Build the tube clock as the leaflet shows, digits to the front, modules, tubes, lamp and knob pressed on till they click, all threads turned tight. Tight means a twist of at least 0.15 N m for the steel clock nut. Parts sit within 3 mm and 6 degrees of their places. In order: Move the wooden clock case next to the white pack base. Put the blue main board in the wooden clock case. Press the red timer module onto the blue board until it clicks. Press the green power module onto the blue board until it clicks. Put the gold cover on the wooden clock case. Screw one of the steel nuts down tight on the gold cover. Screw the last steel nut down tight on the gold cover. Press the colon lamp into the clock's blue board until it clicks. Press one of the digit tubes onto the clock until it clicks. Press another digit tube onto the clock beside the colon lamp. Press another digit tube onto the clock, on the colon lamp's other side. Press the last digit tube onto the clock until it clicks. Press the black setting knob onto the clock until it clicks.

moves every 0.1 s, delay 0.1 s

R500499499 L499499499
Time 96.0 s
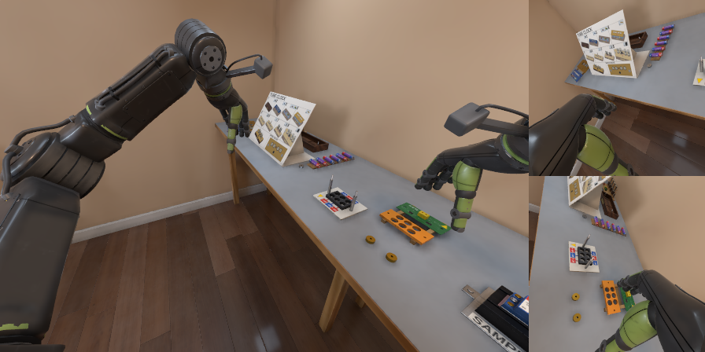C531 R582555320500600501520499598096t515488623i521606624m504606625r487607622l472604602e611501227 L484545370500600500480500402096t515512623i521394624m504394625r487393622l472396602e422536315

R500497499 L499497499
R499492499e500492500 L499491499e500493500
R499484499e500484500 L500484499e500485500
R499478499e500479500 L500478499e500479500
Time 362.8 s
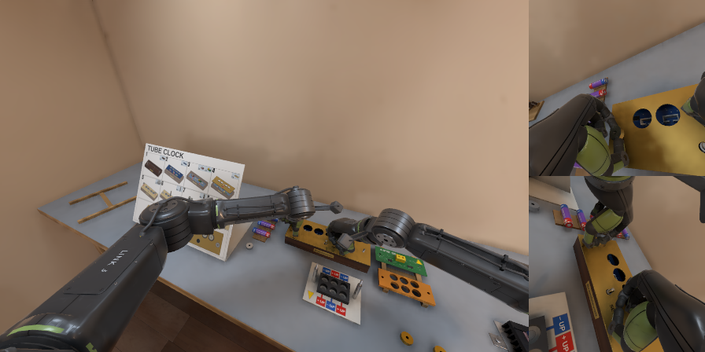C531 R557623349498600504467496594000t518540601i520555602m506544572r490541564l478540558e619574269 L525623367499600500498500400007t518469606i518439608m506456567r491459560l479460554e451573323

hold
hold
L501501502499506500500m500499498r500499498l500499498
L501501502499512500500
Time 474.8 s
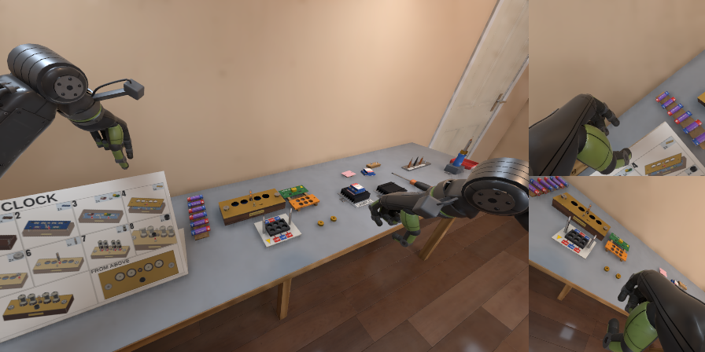C531 R574586330501600500468501595017t517524606i517570608m506544574r490541566l478539560e630557251 L411553358499600501535501406024t515480624i515426625m506457574r490460566l478461559e383550287

L449491488500498500500
L448493490
L447495491500498500500
L448496491
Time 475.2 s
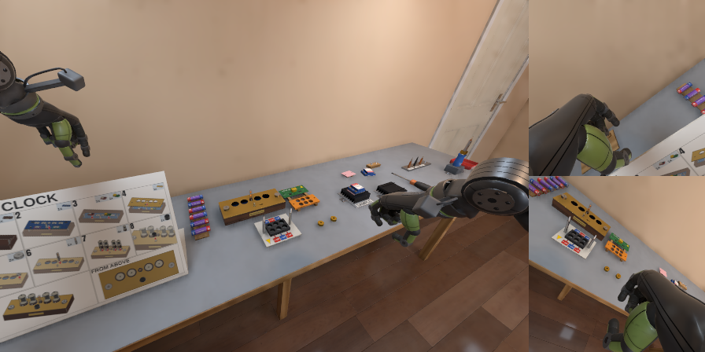C531 R574586330501600500468501595017t517524606i517570608m506544574r490541566l478539560e630557252 L388549353500600501537501407024t515480624i515426625m506457574r490460566l478461559e378552278

L448496491500498500500
L449496490500498500500e497497491
L449496491501498501500
L455495492501498501500
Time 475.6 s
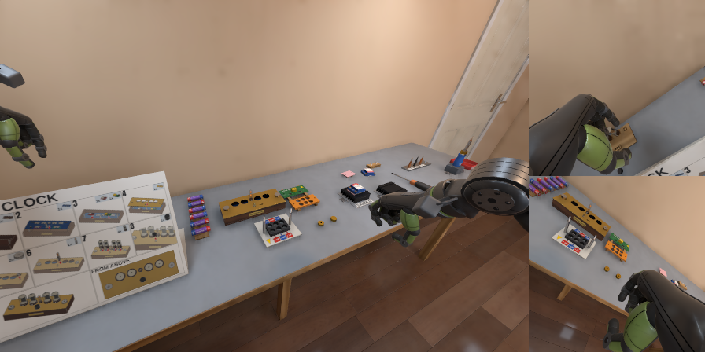C531 R574586330501600500468501595017t517524606i517570608m506544574r490541566l478539560e630557252 L365548349501600500540500408024t515480624i515426625m506457574r490460566l478461559e376552273

L465496493
L479497496
L492498498
hold
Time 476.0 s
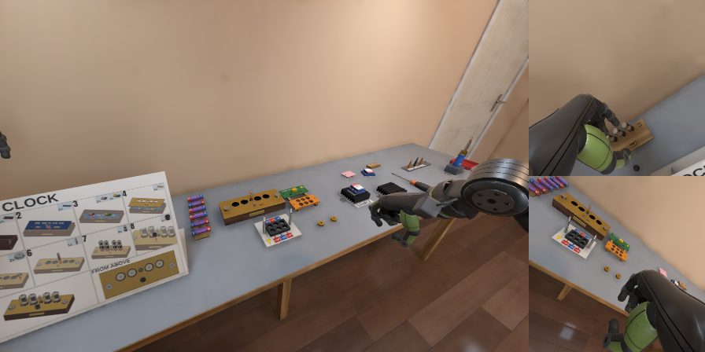C531 R574586330501600500468501595017t517524606i517570608m506544574r490541566l478539560e630557252 L349547347501600501541500409024t515480624i515426625m506457574r490460566l478461559e377550274

L501498499500499500500
hold
hold
hold
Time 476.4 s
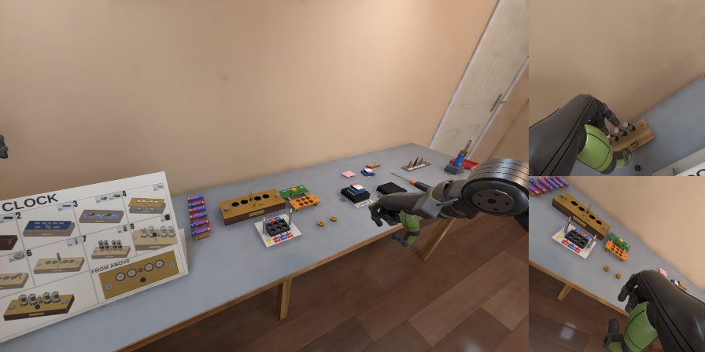C531 R574586330501600500468501595017t517524606i517570608m506544574r490541566l478539560e630557251 L348547347501600501542500409024t515480624i515426625m506457574r490460566l478461559e377550274

hold
L503498498
L504498498
hold
L501498499
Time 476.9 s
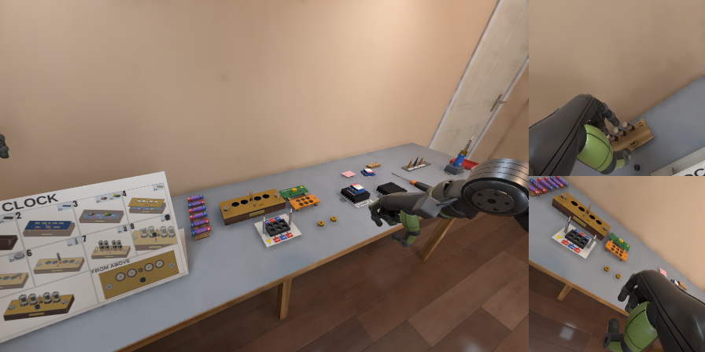C531 R574586330501600500468501595017t517524606i517570608m506544574r490541566l478539560e630557252 L349547347501600501542500409024t515480624i515426625m506457574r490460566l478461559e376550274

hold
hold
B500504500
B499513500
B498525500
